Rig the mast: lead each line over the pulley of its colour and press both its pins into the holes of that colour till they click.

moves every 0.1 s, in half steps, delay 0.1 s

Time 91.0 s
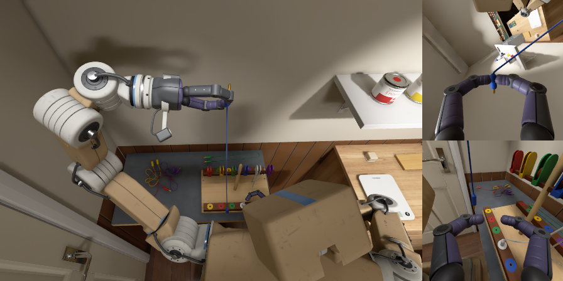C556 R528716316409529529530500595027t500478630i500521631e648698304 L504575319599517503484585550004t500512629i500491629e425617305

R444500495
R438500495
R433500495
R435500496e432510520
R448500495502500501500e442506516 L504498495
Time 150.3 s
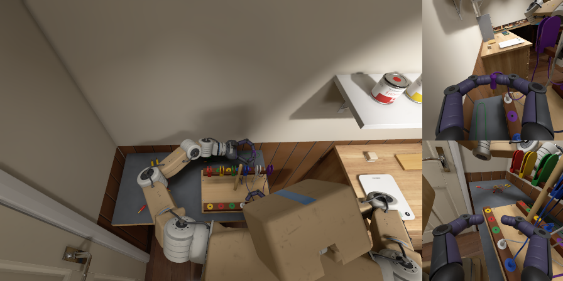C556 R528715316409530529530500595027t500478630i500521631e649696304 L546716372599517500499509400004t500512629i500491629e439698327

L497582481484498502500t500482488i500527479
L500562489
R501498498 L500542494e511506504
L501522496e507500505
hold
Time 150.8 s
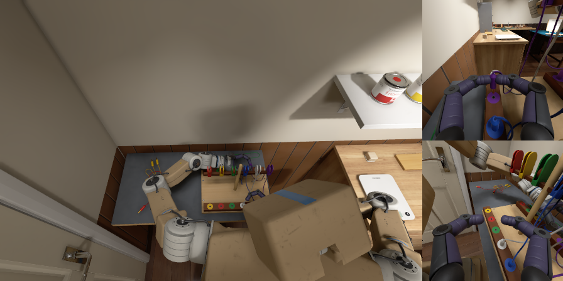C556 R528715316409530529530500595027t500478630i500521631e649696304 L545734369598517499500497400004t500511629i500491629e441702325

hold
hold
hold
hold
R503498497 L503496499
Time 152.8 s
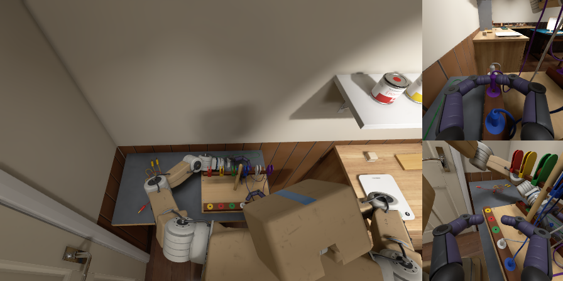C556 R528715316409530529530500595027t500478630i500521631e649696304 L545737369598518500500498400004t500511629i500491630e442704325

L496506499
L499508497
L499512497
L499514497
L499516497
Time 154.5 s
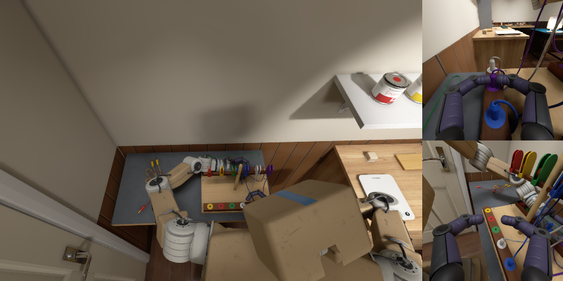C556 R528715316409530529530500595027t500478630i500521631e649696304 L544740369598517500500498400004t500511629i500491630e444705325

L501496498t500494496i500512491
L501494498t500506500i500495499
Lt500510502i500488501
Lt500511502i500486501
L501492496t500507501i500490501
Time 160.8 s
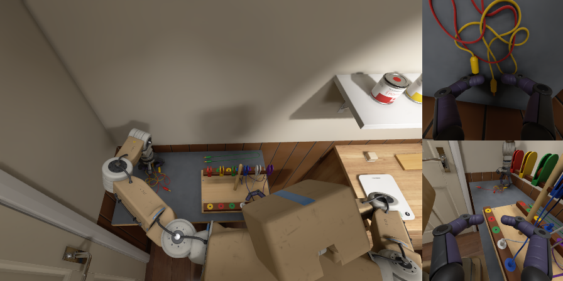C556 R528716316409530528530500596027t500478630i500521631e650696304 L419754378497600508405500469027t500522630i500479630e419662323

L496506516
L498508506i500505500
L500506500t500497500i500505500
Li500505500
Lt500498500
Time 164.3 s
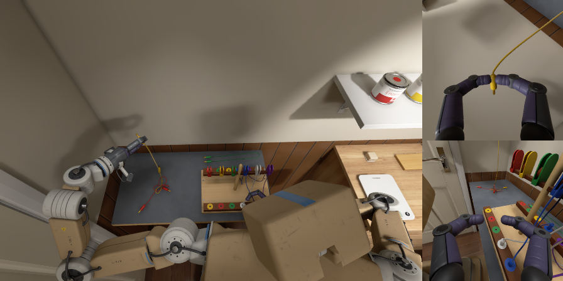C556 R528716316409529528530500596027t500478630i500521631e650696304 L437649351556524580443581515004t500512628i500491630e402675261

L514356482536512480500
L509352488532512478500
L505356493523512479500e492460559
L503356497519508479500e492446570
L503356497515506478500e501436580
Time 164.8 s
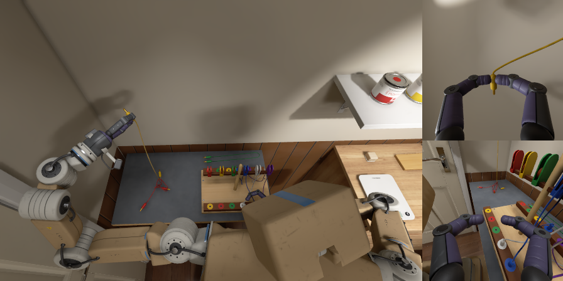C556 R528716316409530528530500596027t500478630i500521631e650696304 L439612348564494576460583540004t500512628i500491629e400666273

L503364497511504478500
L503376497511506477500
L504394500510506474500
L501412498512506470500
L501432498512508470500
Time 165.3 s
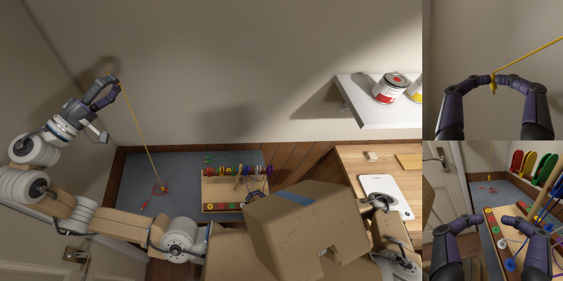C556 R528716316409530528530500596027t500478630i500521631e650696304 L439580348565471571484585550004t500512628i500491629e402653288

L501456498513510473500
L501472498512510475500
L501486496508506484500
hold
hold
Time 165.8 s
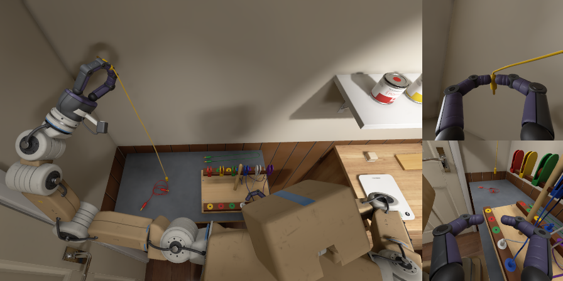C556 R528716316409530528530500596027t500478630i500521631e650696304 L439575348563458565498583556004t500512628i500491629e401658283

Lt500484490i500526478
hold
L503498497
L503498497
hold
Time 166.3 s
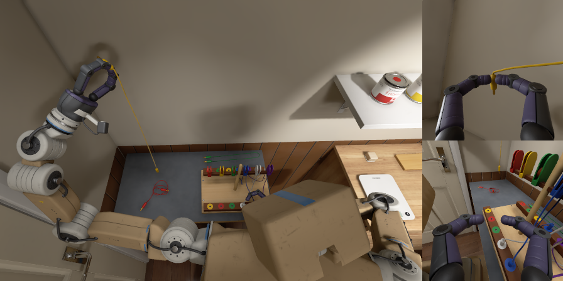C556 R528716316409530528530500596027t500478630i500521631e650696304 L439575348563458565498583556004t500512628i500491630e401658283

hold
hold
hold
hold
hold
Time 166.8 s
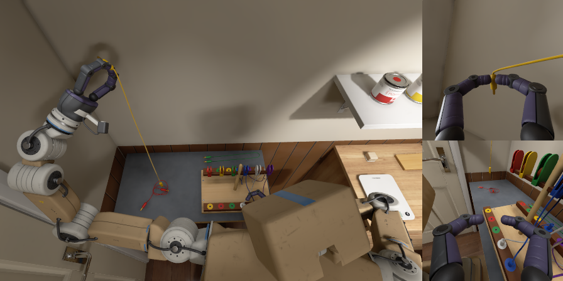C556 R528716316409530528530500596027t500478630i500521631e650696304 L439576348563458565498583556004t500512628i500491630e401658283

hold
hold
hold
hold
hold
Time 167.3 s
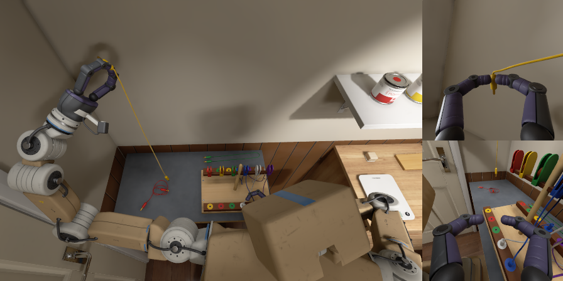C556 R528716316409530528530500596027t500478630i500521631e650696304 L439576348563458565498583556004t500512628i500491630e401658283

hold
hold
hold
hold
hold
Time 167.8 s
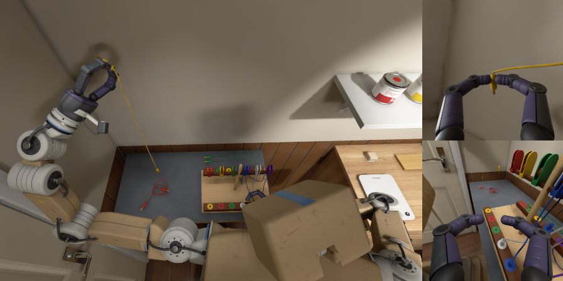C556 R528716316409530528530500596027t500478630i500521631e650696304 L439576348563458565498583556004t500512628i500491630e401658283

hold
hold
hold
hold
hold
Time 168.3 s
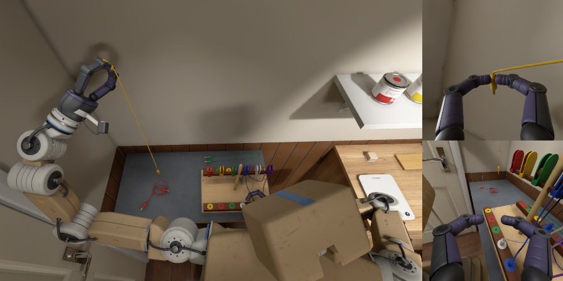C556 R528716316409530528530500596027t500478630i500521631e650696304 L439576348563458565498583556004t500512628i500491630e401658283

hold
hold
hold
hold
hold
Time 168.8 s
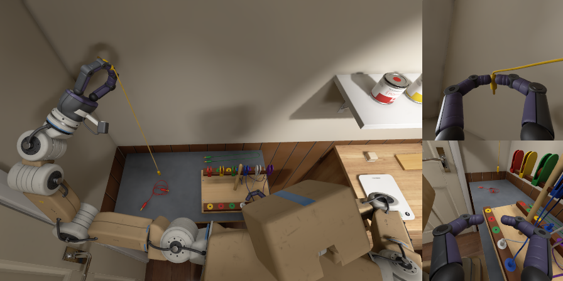C556 R528716316409530528530500596027t500478630i500521631e650696304 L439576348563458565498583556004t500512628i500491630e401658283

hold
hold
hold
Li500527477
hold
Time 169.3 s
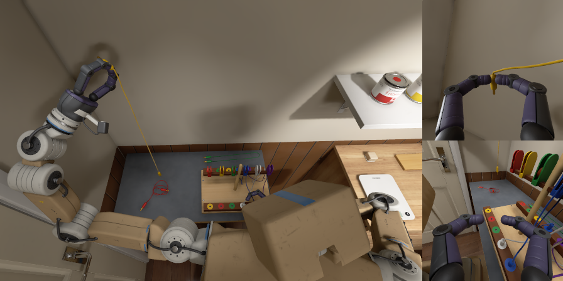C556 R528716316409530528530500596027t500478630i500521631e650696304 L439576348563458565498583556004t500512628i500491630e401658283

hold
hold
hold
hold
hold
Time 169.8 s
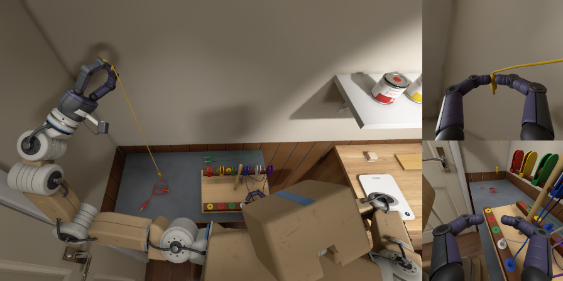C556 R528716316409530528530500596027t500478630i500521631e650696304 L439576348563458565498583556004t500512628i500491630e401658283

hold
hold
hold
hold
hold
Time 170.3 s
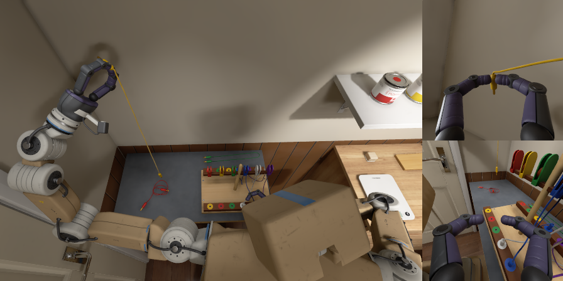C556 R528716316409530528530500596027t500478630i500521631e650696304 L439576348563458565498583556004t500512628i500491630e401658283

hold
hold
hold
hold
hold
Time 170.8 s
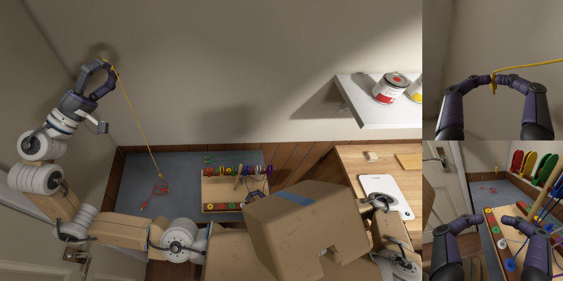C556 R528716316409530528530500596027t500478630i500521631e650696304 L439576348563458565498583556004t500512628i500491630e401658283

hold
hold
hold
hold
hold
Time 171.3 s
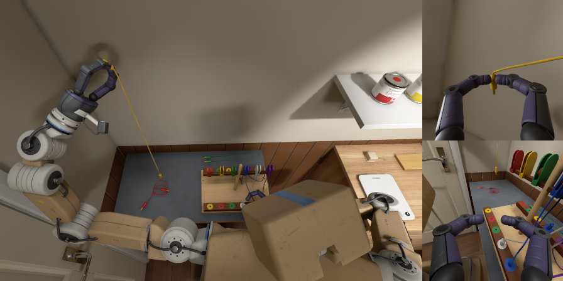C556 R528716316409530528530500596027t500478630i500521631e650696304 L439576348563458565498583556004t500512628i500491630e401658283

hold
L509496493499504502500
L520496488500506504500
L538496481500510511500
L556496473500516515500
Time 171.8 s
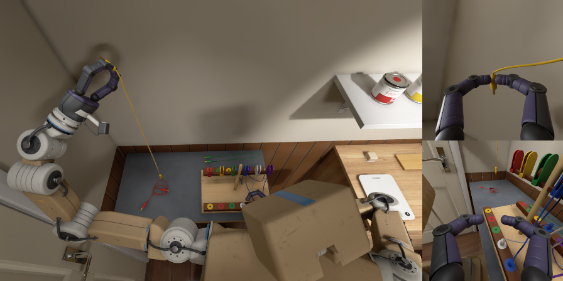C556 R528716316409530528530500596027t500478630i500521631e650696304 L443576347567460562498583556004t500512628i500491630e401657284

L569494467501520520500
L577494462502522522500
L582496461501524524500
L582496461501526524500
L585496460499528525500
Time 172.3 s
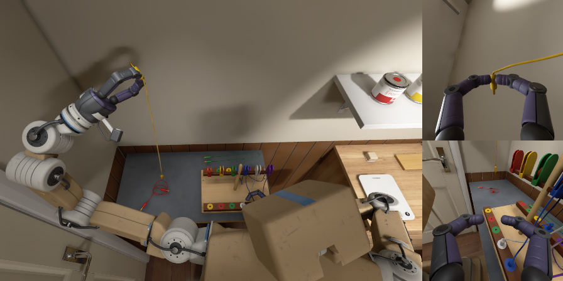C556 R528716316409530528530500596027t500478630i500521631e650696304 L464576337586476545493582557004t500512628i500491630e405648293

L582494461497526525500
L582494461497526525500
L582496461494528526500e532442523
L582496461492528525500e535440520
L582494461493526523500e539438520
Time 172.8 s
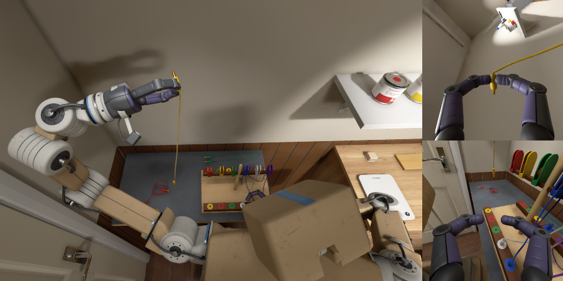C556 R528716316409530528530500596027t500478630i500521631e649696304 L483576328597496525489582556004t500512628i500491630e413633301

L584494462491524522500e542442514
L581494463491524522500e542444508
L568496469490520520500
L553496474490516515500
L535496482492510510500
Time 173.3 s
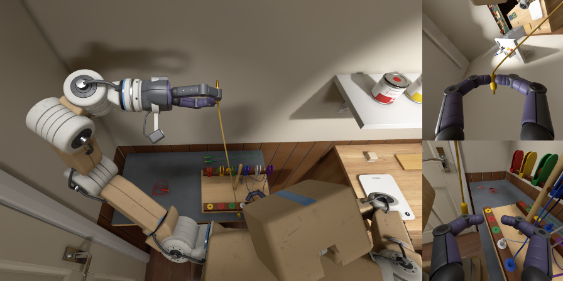C556 R528716316409529528530500596027t500478630i500521631e649696304 L502576320599515506484584551004t500512629i500491630e423619304

L522496487494506504500t500484491i500527476
hold
hold
hold
hold
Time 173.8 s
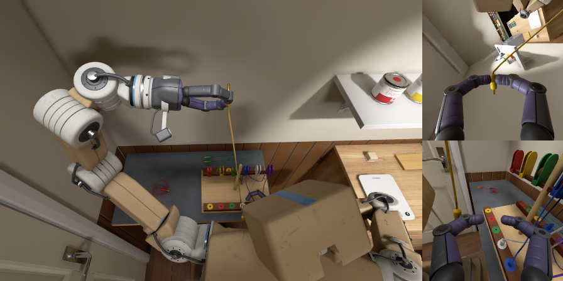C556 R528716316409530528530500596027t500478630i500521631e649696304 L504575319598517503484586549004t500512629i500491630e425618304

L503498497
hold
hold
hold
hold
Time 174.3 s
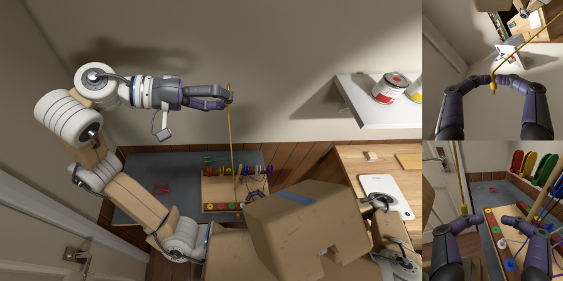C556 R528716316409530528530500596027t500478630i500521631e649696304 L504575319598517503484586549004t500512629i500491630e425618304

hold
hold
hold
hold
hold
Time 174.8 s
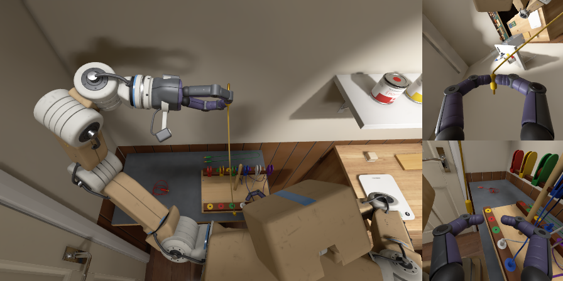C556 R528716316409530528530500596027t500478630i500521631e649696304 L504575319598517503484586549004t500512629i500491630e425618304

hold
hold
hold
hold
hold
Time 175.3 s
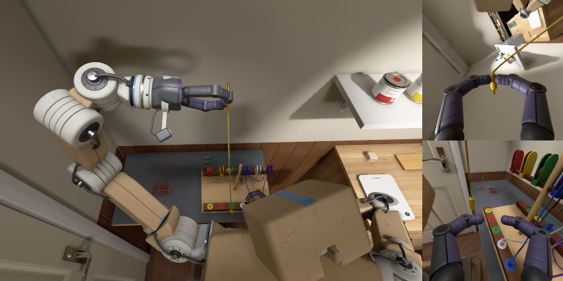C556 R528716316409530528530500596027t500478630i500521631e649696304 L504575319598517503484586549004t500512629i500491630e425618304

hold
hold
hold
hold
hold
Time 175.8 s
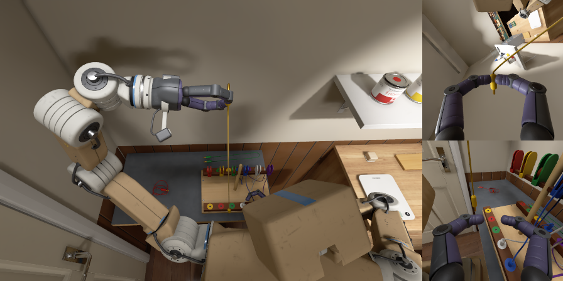C556 R528716316409530528530500596027t500478630i500521631e649696304 L504575319598517503484586549004t500512629i500491630e425618304

hold
hold
hold
R482498497
R460500497
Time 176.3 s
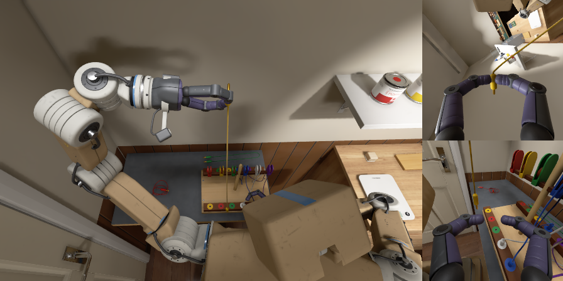C556 R527716316409529528529500596027t500478630i500521631e648696305 L504575319598517503484586549004t500512629i500491630e425618304

R443500497
R437502497
R438502495e432516520
R439500495e435512517
R450500495e445510513
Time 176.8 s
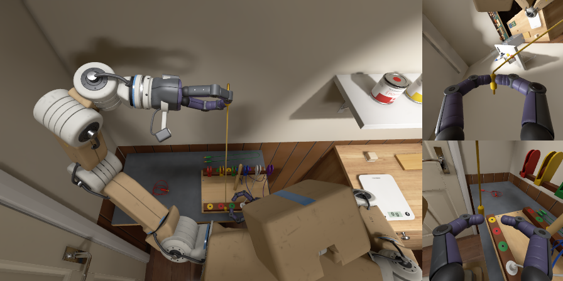C556 R511716315409530528529500596027t500478630i500521631e631701310 L504575319598517503484586549004t500512629i500491630e425618304

R463498496e458506507
R480498496e477502504
Re491500501
hold
R503498499
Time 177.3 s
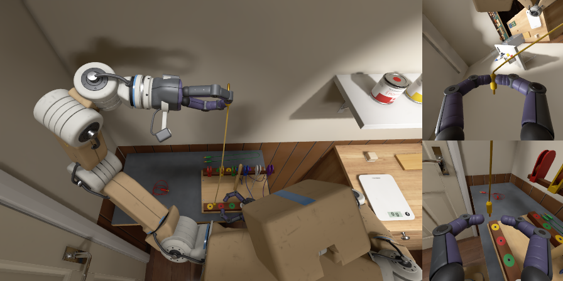C556 R505717315409530528530500596027t500478630i500521631e626702311 L504575319598517503484586549004t500512629i500491630e425618305

hold
hold
hold
hold
hold
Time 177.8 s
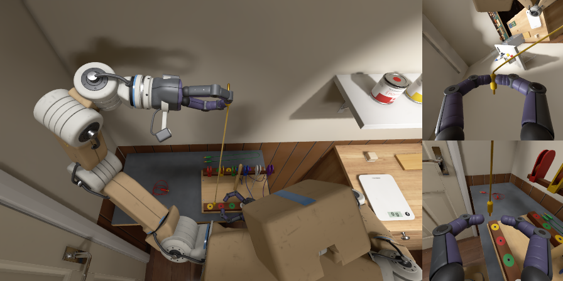C556 R505717315409530528530500596027t500478630i500521631e626702311 L504575319598517503484586549004t500512629i500491630e425618305

hold
hold
hold
hold
hold
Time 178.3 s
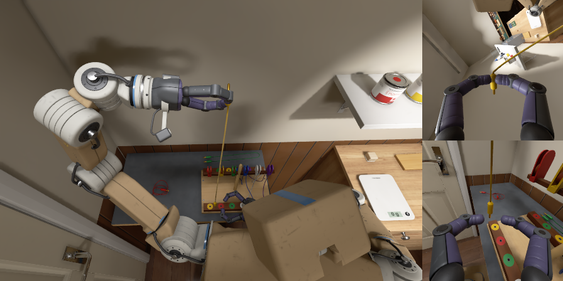C556 R505717315409530528530500596027t500478630i500521631e626702311 L504575319598517503484586549004t500512629i500491630e425618305

hold
hold
hold
hold
hold
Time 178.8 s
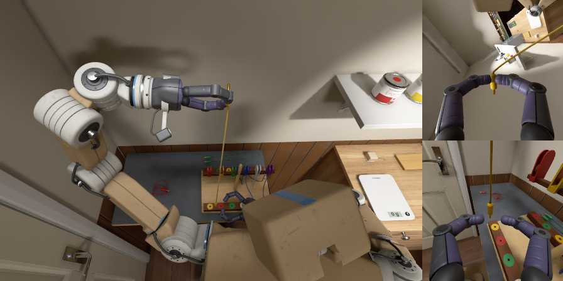C556 R505717315409530528530500596027t500478630i500521631e626702311 L504575319598517503484586549004t500512629i500491630e425618305

hold
hold
hold
hold
hold
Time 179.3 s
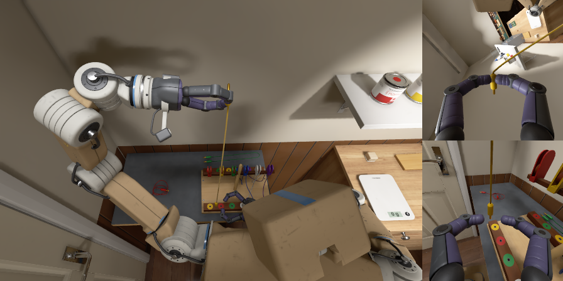C556 R505717315409530528530500596027t500478630i500521631e626702311 L504575319598517503484586549004t500512629i500491630e425618305

R487496501
R471494503501500503500e468498509
R466494504
R473496502
R485496500
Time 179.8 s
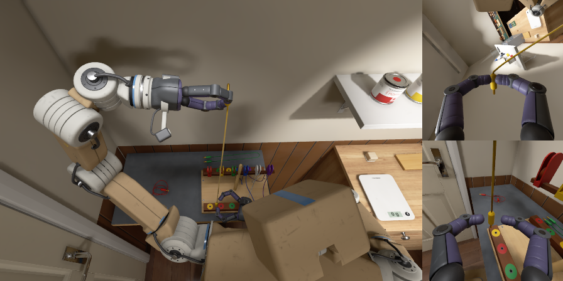C556 R499716317408529528529500596027t500478630i500521631e620702312 L504575319599517503484586549004t500512629i500491630e425618304

hold
hold
hold
hold
hold
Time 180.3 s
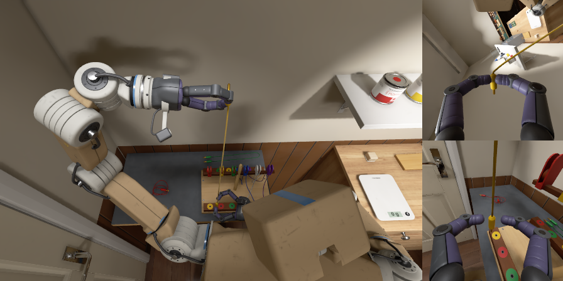C556 R498716317408528528530500596027t500478630i500521631e619702312 L504575319598517503484586549004t500512629i500491630e425618304

hold
hold
hold
Li500527475
hold
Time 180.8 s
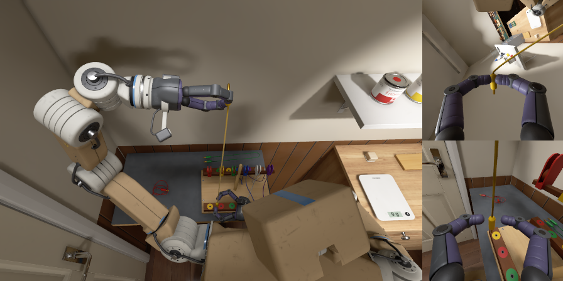C556 R498716317408528528530500596027t500478630i500521631e619702312 L504575319598517503484586549004t500512629i500491630e425618304

hold
hold
hold
hold
hold
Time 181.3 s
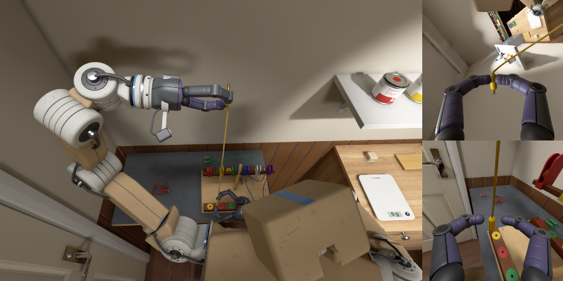C556 R498716317408528528530500596027t500478630i500521631e619702312 L504575319598517503484586549004t500512629i500491630e425618304

hold
hold
hold
hold
hold
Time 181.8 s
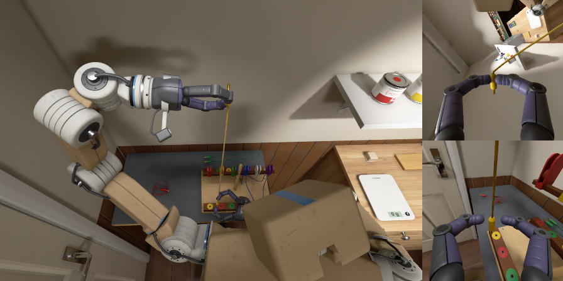C556 R498716317408528528530500596027t500478630i500521631e619702312 L504575319598517503484586549004t500512629i500491630e425618304

hold
hold
hold
hold
hold
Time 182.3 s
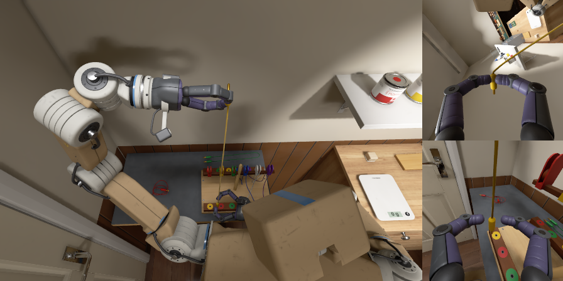C556 R498716317408528528530500596027t500478630i500521631e619702312 L504575319598517503484586549004t500512629i500491630e425618304

hold
hold
hold
hold
hold
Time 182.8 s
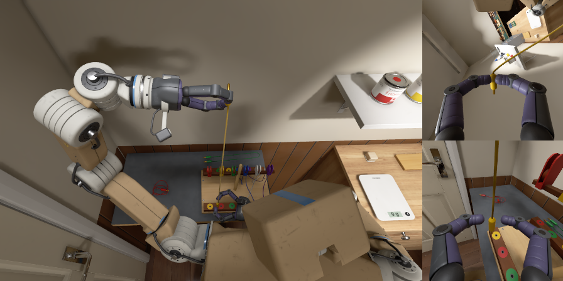C556 R498716317408528528530500596027t500478630i500521631e619702312 L504575319598517503484586549004t500512629i500491630e425618304

hold
hold
hold
hold
hold
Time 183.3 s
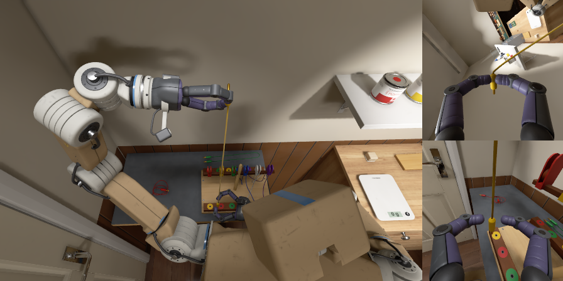C556 R498716317408528528530500596027t500478630i500521631e619702312 L504575319598517503484586549004t500512629i500491630e425618304

hold
hold
hold
hold
hold
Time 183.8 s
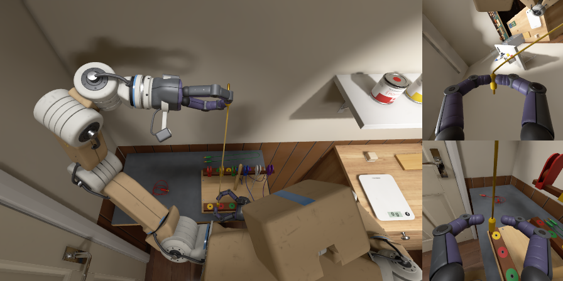C556 R498716317408528528530500596027t500478630i500521631e619702312 L504575319598517503484586549004t500512629i500491630e425618304

hold
hold
hold
R507500498t500505500i500495500
R512500496
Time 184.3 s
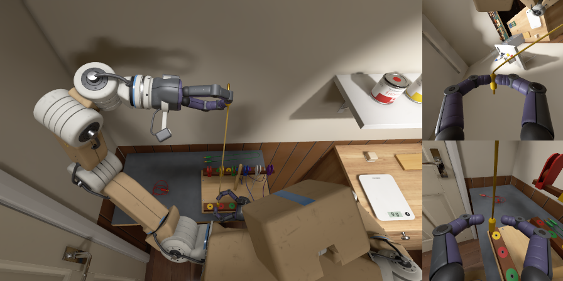C556 R499716317408529528530500596025t500479630i500521631e619702312 L504575319598517503484586549004t500512629i500491630e425618304

R512500496i500495500
Rt500503500i500495500
Ri500495500
Rt500503500i500495500
Rt500503500i500495500
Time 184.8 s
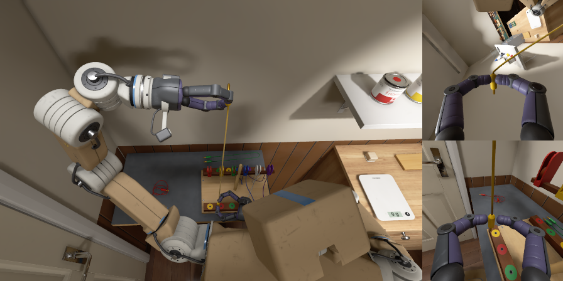C556 R500717317408528528530500596012t500485630i500513631e621702312 L504575319598517503484586549004t500512629i500491630e425618304

Rt500504500i500495500
Rt500502498i500495497
Rt500509494i500484489
Rt500515488i500475480
Rt500517487i500474479
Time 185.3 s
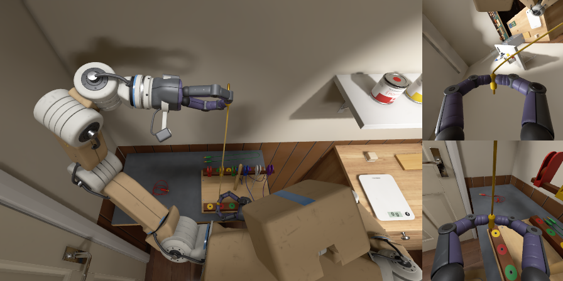C556 R500717317408528528530500596005t500487628i500509629e621702312 L504575319598517503484586549004t500512629i500491630e425618304

Rt500518488i500474480
hold
hold
hold
hold
